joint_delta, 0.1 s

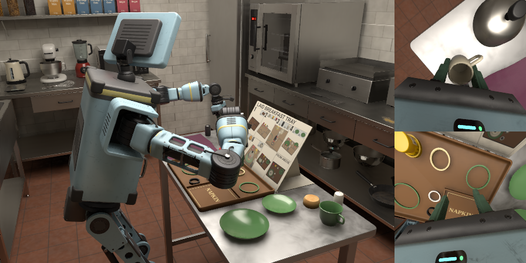R joints 84 47 -63 117 76 -99 35, 444 -205 119, 11 7 -99, 50 -87 0, 58. L joints 88 38 -61 58 75 -83 -31, 647 346 73, 17 -17 -97, -72 -70 -1, 46. Torso joints 474. Base. Camera -135 -1336 742, 32 88 -36, 93 -36 -3

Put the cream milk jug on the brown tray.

R484572524544514519476500 L489518495624501477599493
